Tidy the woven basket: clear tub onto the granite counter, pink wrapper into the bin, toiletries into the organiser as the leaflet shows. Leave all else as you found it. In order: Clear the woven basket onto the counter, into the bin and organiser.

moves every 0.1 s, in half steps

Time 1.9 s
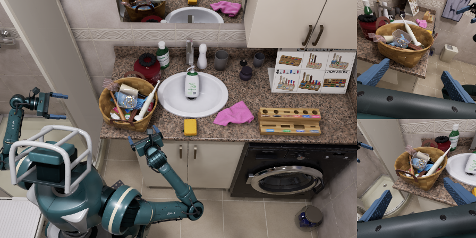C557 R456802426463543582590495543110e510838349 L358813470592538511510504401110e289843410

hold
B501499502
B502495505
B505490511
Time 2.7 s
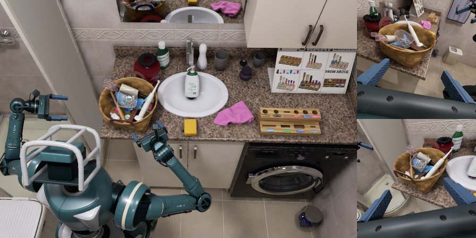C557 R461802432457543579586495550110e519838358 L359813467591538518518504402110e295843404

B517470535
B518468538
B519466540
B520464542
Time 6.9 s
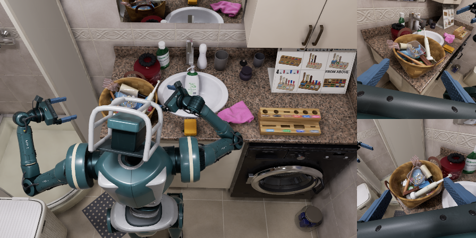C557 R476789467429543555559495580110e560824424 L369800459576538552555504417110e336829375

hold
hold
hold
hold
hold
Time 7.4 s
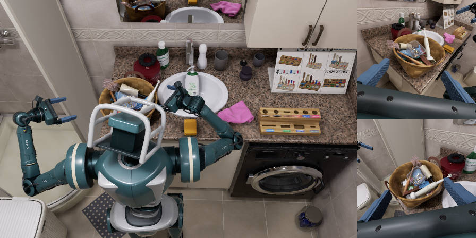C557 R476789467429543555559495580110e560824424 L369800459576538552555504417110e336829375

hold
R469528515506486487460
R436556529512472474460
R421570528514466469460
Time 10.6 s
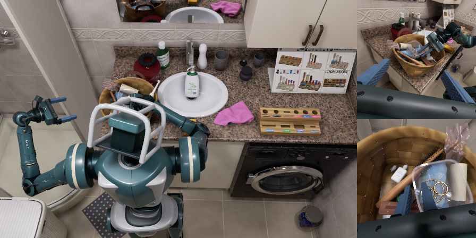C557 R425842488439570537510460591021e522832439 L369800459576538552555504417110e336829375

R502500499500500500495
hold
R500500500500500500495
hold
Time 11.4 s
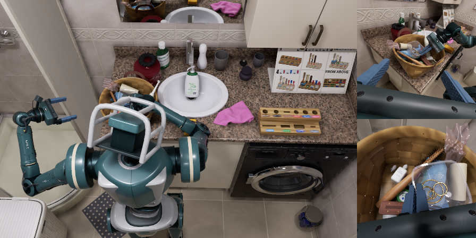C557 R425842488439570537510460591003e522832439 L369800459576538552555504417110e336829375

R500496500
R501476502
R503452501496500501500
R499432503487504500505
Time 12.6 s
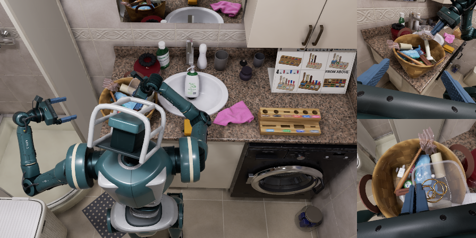C557 R444814487447579531535488593003e523819448 L369800459576538552555504417110e336829375

R612502479500524500500e581520467
R612504479499522498500e579516461
R610506482499522498500
R610508492500524500500
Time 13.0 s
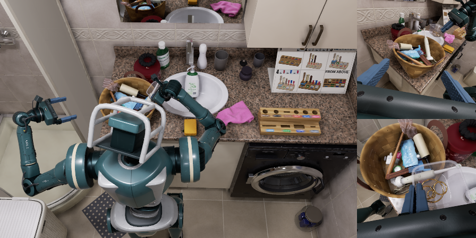C557 R468814483453579539551488585003e541822440 L369800459576538552555504417110e336829375

R610512503500526500500
R607518519499528498500
R604522531499530498500e556506448
R605526539500532500500
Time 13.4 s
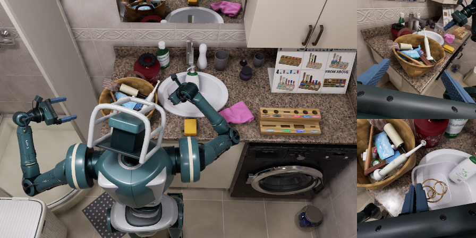C557 R491818488462579548568488573003e556823429 L369800459576538552555504417110e336829375

R604528541500532500500
R603528544500532500500
R604528546500532500500
R603528544500530500500
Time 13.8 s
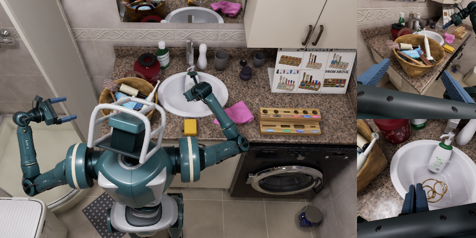C557 R514824497474579555583489555003e565823419 L369800459576538552555504417110e336829375

R605526543500530500500e520498472
R605526543501532497500
R604528541501532497500
R603526538500530500500
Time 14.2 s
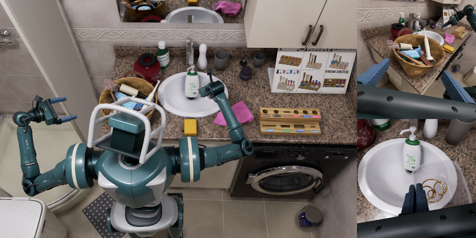C557 R536830507488579560593488535003e569822414 L369800459576538552555504417110e336829375

R603524533500530500500
R601524527500528500500
R601522521502526499500e507498489
R602522517500524500500
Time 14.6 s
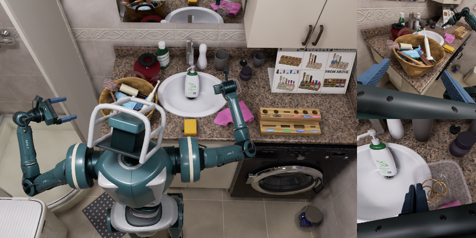C557 R559836512500579561598488515003e571821411 L369800459576538552555504417110e336829375

R600522513500524500500
R600520511502524499500
R601520510502524499500
R600520511500524500500
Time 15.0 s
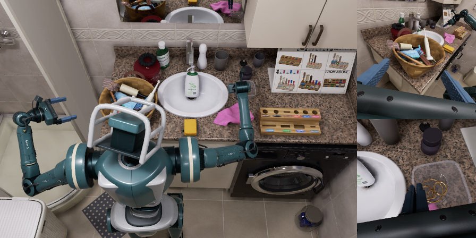C557 R581840515510579560599489498003e573819410 L369800459576538553555504417110e336829375

R600520511499524498500
R589524511499522498500e493498517
R571528509500518500500
R541534507500510500500
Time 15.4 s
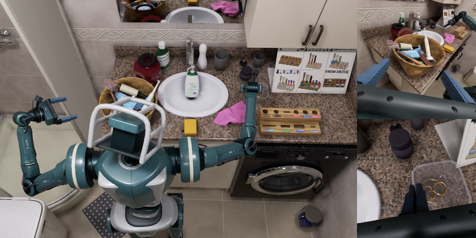C557 R598846517519580558598489483003e572818413 L369800459576538552555504417110e336829375

R514536503
R502526499
hold
hold
hold
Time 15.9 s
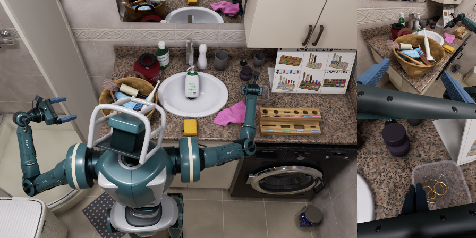C557 R599850517519579558598488483003e571819413 L369800459576538552555504417110e336829375

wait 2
R498502501
R498506501
R500512500
R500512500
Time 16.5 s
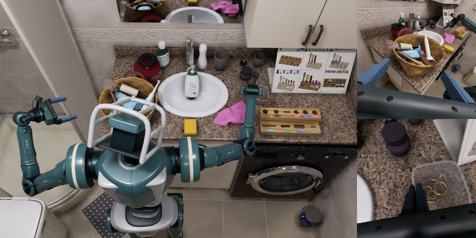C557 R599852517519579558598488483003e571820413 L369800459576538552555504417110e336829375

R500512500
R500512500
R500514500
R500500500500500500500
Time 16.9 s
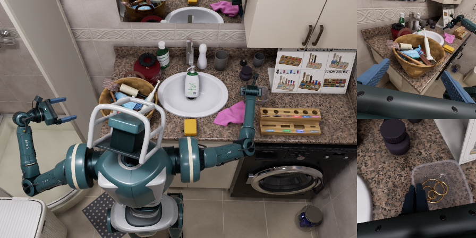C557 R599853517520579558598488483003e571820413 L369800459576538553555504417110e336829375

hold
hold
hold
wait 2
R500500500501500502523
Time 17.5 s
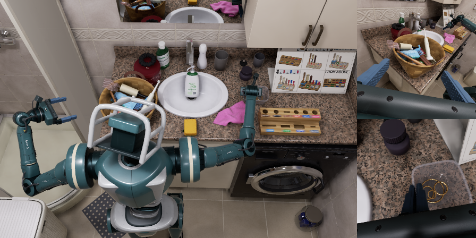C557 R599853517520579558598487483003e571820413 L369800459576538552555504417110e336829375

hold
hold
hold
hold
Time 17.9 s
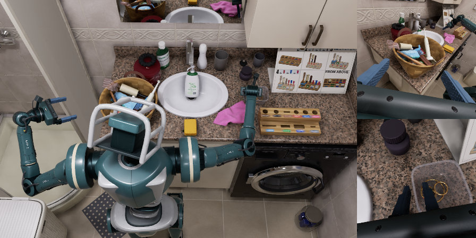C557 R599853517519579558598488483026e571820413 L369800459576538552555504417110e336829375

hold
hold
R499480498
R498454494
R488438491
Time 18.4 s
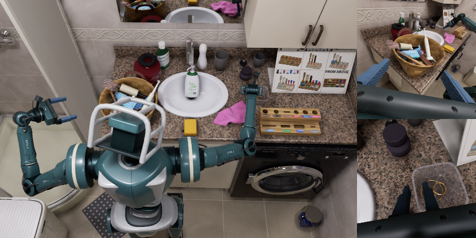C557 R599848517519579558598488483026e572819413 L369800459576538552555504417110e336829375

R478440491500498500500
R452448492503490501500
R423458494506482504500
R404466492506478506500e499512485
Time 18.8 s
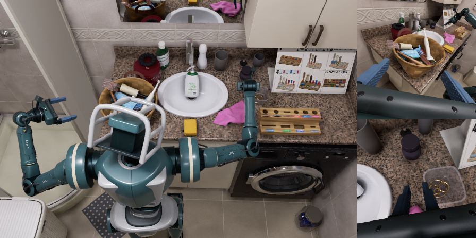C557 R588837515514578561599490490026e575817410 L369800459576538552555504417110e336829375

R395466493507476508500e497514491
R391466492507474508500e496512495
R391466492506474506500e494512500
R391468492506476506500
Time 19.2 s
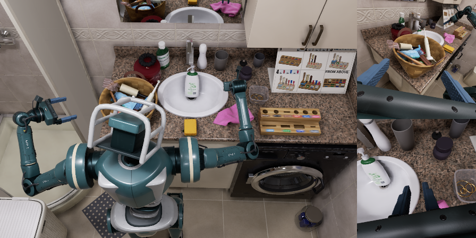C557 R566829513499575566600495507026e574819409 L369800459576538552555504417110e336829375

R391468492507476508500
R391468492507476508500
R391470492507474508500
R392474494506476506500e475514526
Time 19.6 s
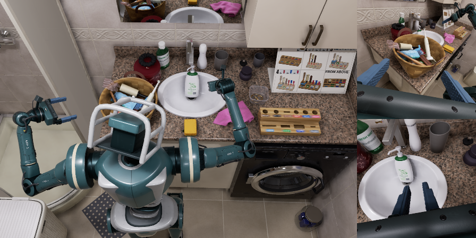C557 R542823511483571568597499525026e571821412 L369800459576538552555504417110e336829375

R392476494506480504500e468514535
R390478497503482501500e466512542
R391480499503482501500e462508548
R391484499501484502500e458508549
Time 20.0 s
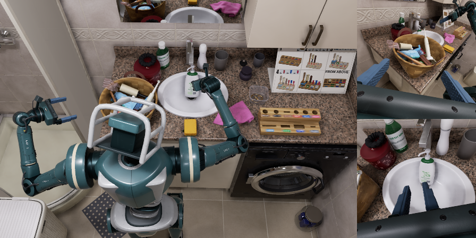C557 R518818510472569567592500538026e563824420 L369800459576538552555504417110e336829375

R391486499501484502500e452506551
R392484501503484501500
R390484501503484501500
R392486501501484502500
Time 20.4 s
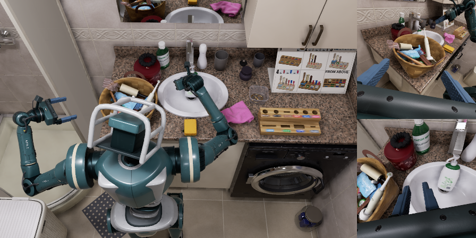C557 R494814510464568564587500549026e552825431 L369800459576538552555504417110e336829375

R392486501500484500500
R390488501502484499500
R391490505503484501500e431498538
R391494505501484502500
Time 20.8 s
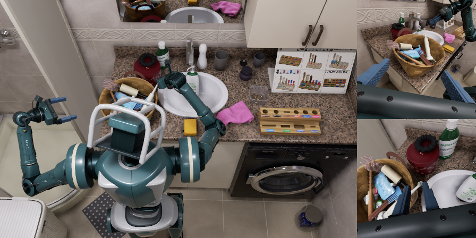C557 R470812510456567560581500559026e538823441 L369800459576538553555504417110e336829375

R392496507501484502500
R393498509501486502500
R393500511500486500500
R391504511500486500500
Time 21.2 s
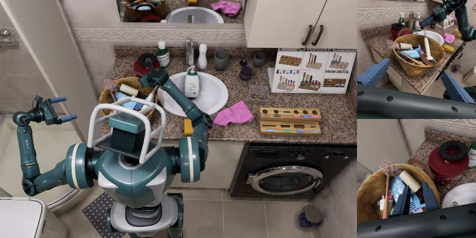C557 R447811512450567555574500568026e523820447 L369800459576538553555504417110e336829375

R391504511501486502500e421484518
R392504513501486502500e420482514
R392504513503486501500
R392504513502486499500
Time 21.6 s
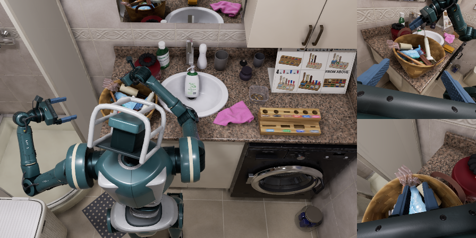C557 R423813514444567549566500575026e506815451 L369800459576538553555504417110e336829375

R394504513500486500500
R424502508
R469502503501498502500
hold
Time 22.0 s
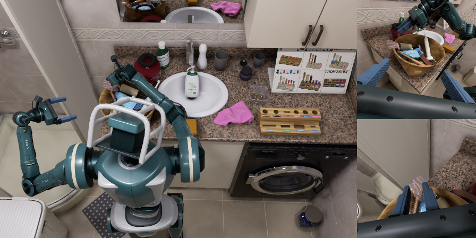C557 R407813515441567545561500579026e494809451 L369800459576538553555504417110e336829375

hold
hold
hold
R490516508500498500540
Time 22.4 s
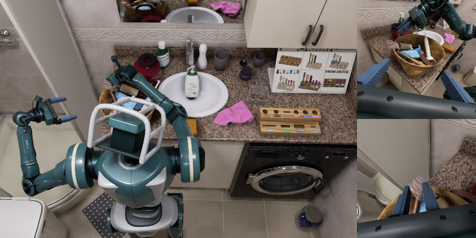C557 R407813515441567546561500579026e495810451 L369800459576538552555504417110e336829375

R479532514500498500540
R474540516500498500540
R476538515500500500540e487492500
R478536514500500500540
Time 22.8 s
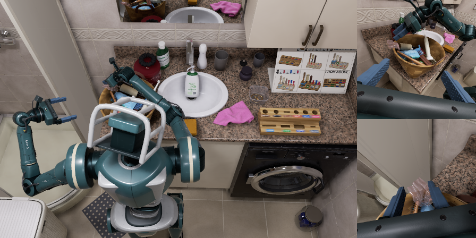C557 R402821518440567545560500580053e491809451 L369800459576538553555504417110e336829375

R482534515500500500533
R481534511
R483530511e485492499
R485528512e490486501
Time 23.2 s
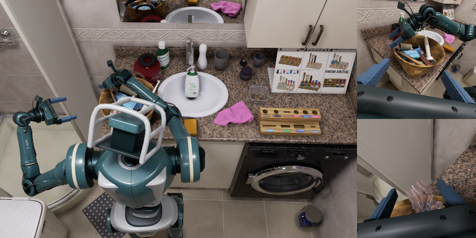C557 R398828521440567544560500580086e487808450 L369800459576538553555504417110e336829375

R487524511
R491514505
hold
hold
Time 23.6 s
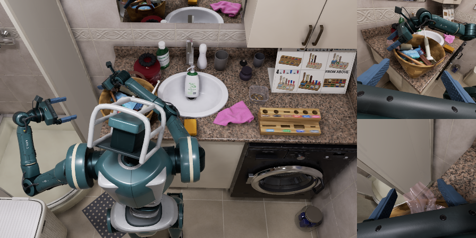C557 R396832522440567545560500580086e485806450 L369800459576538552555504417110e336829375

hold
R500500500500500500496
hold
R500500500500500500496
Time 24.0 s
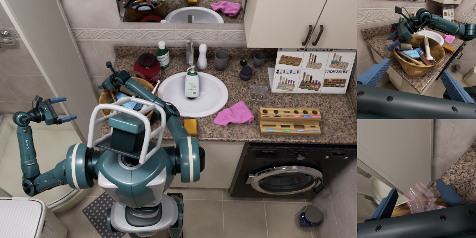C557 R396832523440567545560500580078e485806450 L369800459576538552555504417110e336829375

hold
R500500500500500500496
hold
R500500500500500500496
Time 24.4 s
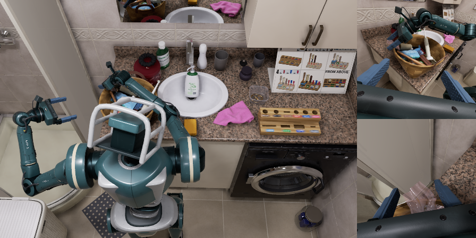C557 R396832523440567545560500580070e485806450 L369800459576538552555504417110e336829375

hold
R500500500500500500496
hold
R500500500500500500496
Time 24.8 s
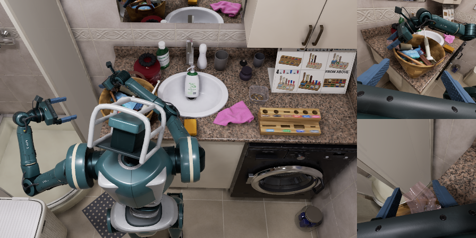C557 R396832523440567545560500580062e485806450 L369800459576538552555504417110e336829375

hold
R500500500500500500496
hold
R500500500500500500496
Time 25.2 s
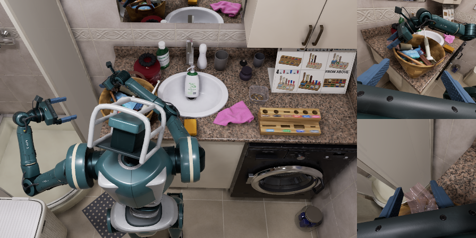C557 R396832522440567545560500580054e485806450 L369800459576538552555504417110e336829375

hold
R500500500500500500496
hold
R500500500500500500496
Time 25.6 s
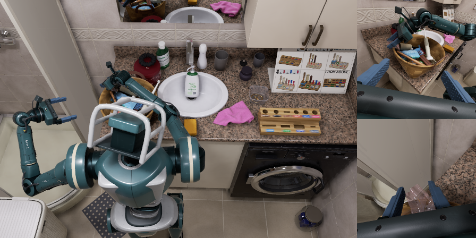C557 R396832523440567545560500580046e485806450 L369800459576538552555504417110e336829375

hold
R500500500500500500496
hold
R500500500500500500496
